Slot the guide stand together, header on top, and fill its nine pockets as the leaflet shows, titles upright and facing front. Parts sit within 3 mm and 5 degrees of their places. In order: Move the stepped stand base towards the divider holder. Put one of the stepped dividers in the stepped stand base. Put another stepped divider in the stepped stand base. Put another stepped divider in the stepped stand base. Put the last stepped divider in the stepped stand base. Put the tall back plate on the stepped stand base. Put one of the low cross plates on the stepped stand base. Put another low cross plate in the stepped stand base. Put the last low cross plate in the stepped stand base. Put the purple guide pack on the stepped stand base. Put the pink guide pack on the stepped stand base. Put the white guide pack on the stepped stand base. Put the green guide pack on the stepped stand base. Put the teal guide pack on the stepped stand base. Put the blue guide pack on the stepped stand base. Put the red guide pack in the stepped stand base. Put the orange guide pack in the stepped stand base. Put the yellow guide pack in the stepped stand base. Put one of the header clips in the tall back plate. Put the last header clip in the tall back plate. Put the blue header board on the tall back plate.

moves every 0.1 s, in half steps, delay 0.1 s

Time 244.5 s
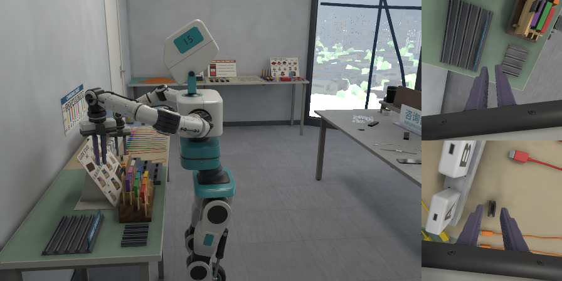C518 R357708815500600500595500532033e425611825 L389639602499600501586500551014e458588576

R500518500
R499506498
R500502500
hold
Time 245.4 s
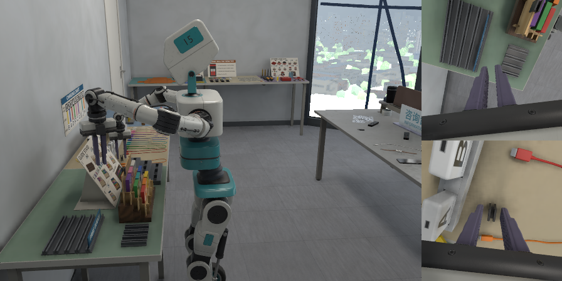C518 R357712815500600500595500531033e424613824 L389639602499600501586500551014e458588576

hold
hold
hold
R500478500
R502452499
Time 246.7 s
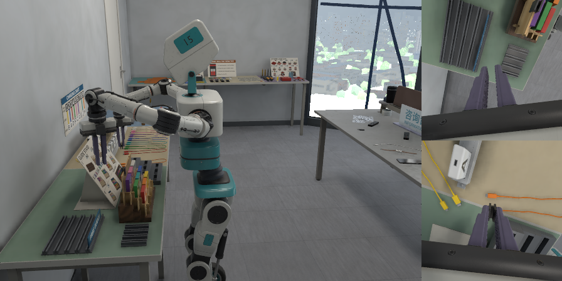C518 R363685794500600500596500528012e429602827 L389639602499600501586500551014e458588576

R529466400497504499500e478476479
R532466401499504498500e475472474
R532466401500506500500e470472467
R529466400500506500500
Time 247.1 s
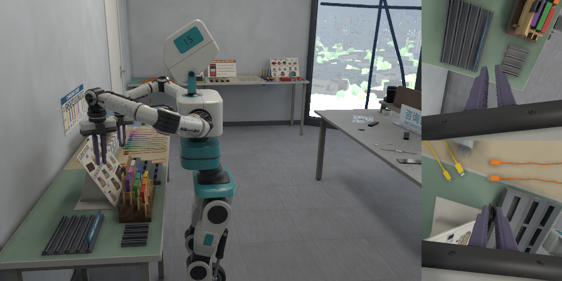C518 R370677772500600500597500524012e425596823 L389638602499600501586500551014e458588576

R529466400499504498500
R529466400499504498500
R530466402499506498500
R530466402e468466442
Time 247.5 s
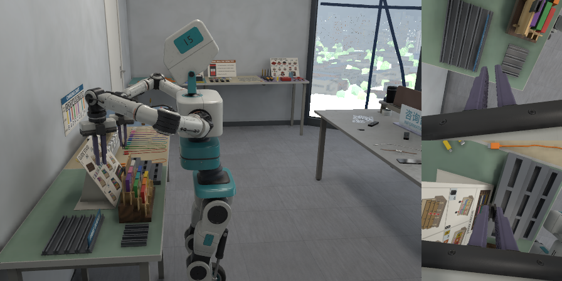C518 R377670750500600501598500520012e417591813 L389639602499600501586500551014e458588576

R529466400498504501500e470464435
R529466400498506501500e473468432
R530466402497506499500e475472428
R530466402499504498500e479470423
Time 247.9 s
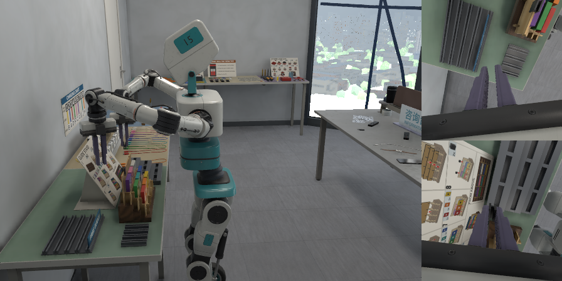C518 R383663731500600501599500517012e410583798 L389639602499600501586500551014e458588576

R529466400500504500500
R529466400498506501500
R528466403497506499500
R528468403497504499500
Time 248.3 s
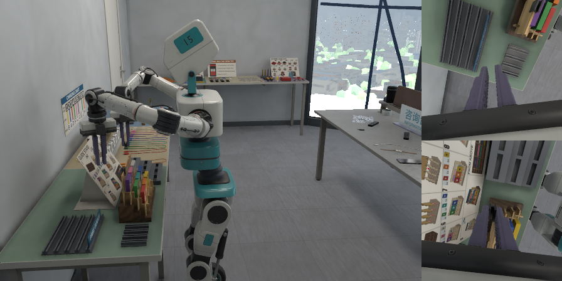C518 R390654707500600501599500512012e406577779 L389639602499600501586500551014e458588576

R527476409500504500500
R523486421500504500500
R515502448
R506518477
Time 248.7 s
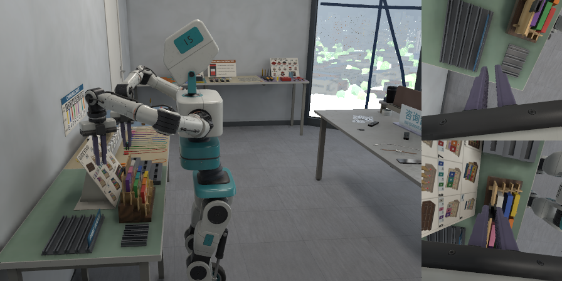C518 R397649687500600501600499509012e406575761 L389639602499600501586500551014e458588576

R500520493
R502514499e502498499
hold
R500502500
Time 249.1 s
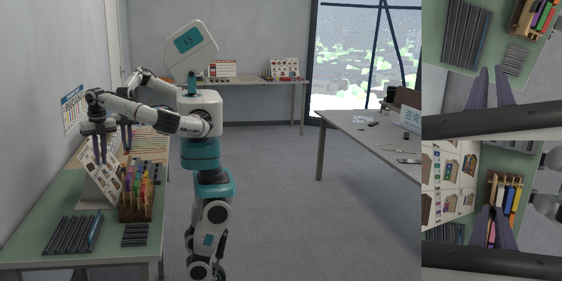C518 R398652684500600500600500508012e406575758 L389639603499600501586500551014e458588576

hold
hold
hold
R500504500
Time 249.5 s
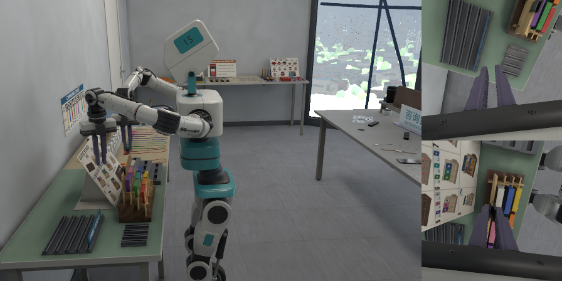C518 R398653684500600500600500509012e406575758 L389639602499600501586500551014e458588576

R500508500498502501500
R500512500
R498512501
R501510502
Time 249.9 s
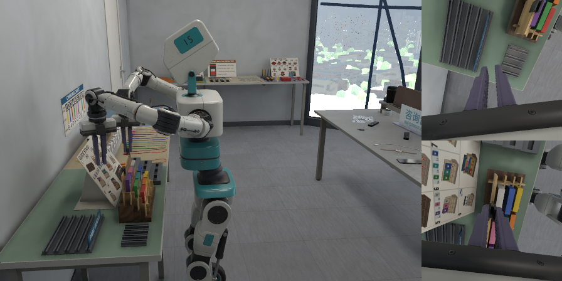C518 R397655684500600499600500508012e405576758 L389638602499600501586500551014e458588576

R501510502
R500510500
R500510500498500501500
R500510500
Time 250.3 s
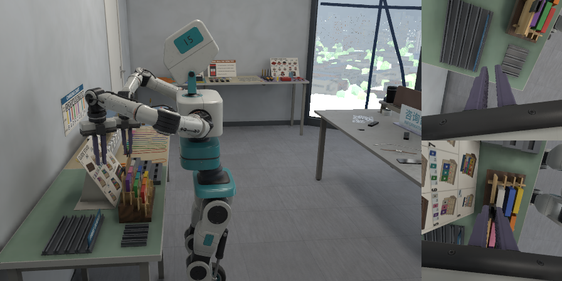C518 R398657684500600499600500508012e405577758 L389639602499600501586500551014e458588576

R500510500
R500510500
R500512500
R500512500
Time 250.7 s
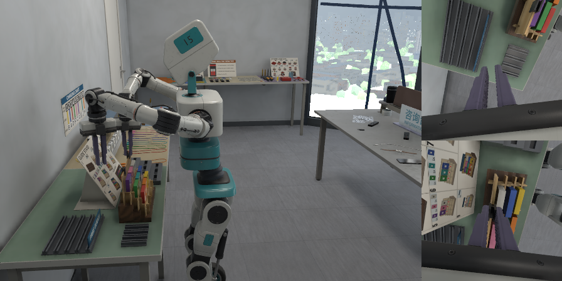C518 R398659684499600499600501508012e404578759 L389639602499600501586500551014e458588576

R500510500
R500510500
R500510500
R498510501
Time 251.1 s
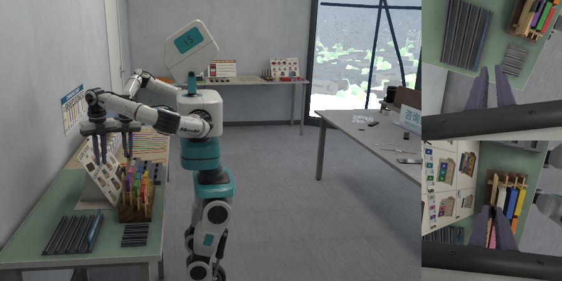C518 R398662684499600498600501508012e404579758 L389639602499600501586500551014e458588576

R500508500
hold
hold
R500500500
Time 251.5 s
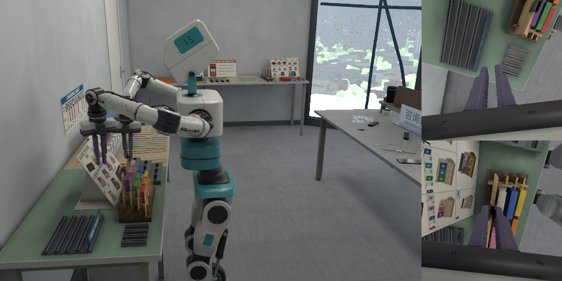C518 R398662684499600499600501508012e404579758 L389638602499600501586501551014e458588576

hold
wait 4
R498500501500500500521 L488512486500512500503
R498498501 L474526469499528498507
R500480500 L461546454499540498500
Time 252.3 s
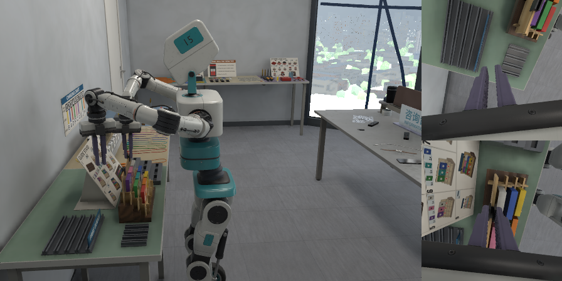C518 R398662684499600498600501508012e404579758 L388639601499600501588501547014e458589576

R498460504 L456562446499546498509
R493446524 L464580454498540501500
R487444552 L475596471498528501500e491530497
R483458577 L485604481498516501500e495528496
